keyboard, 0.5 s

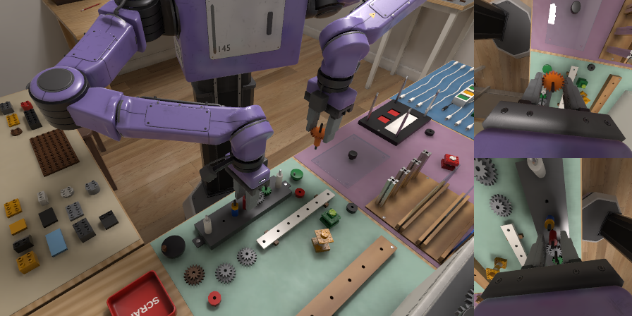R 20 548 414, 0 100 0, -61 0 79, 30. L 196 440 530, 0 100 0, 60 0 -80, 42. Base. Camera 1404, 0 71 71, 100 0 0

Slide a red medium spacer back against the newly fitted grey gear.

R> w1 x28 L> x10
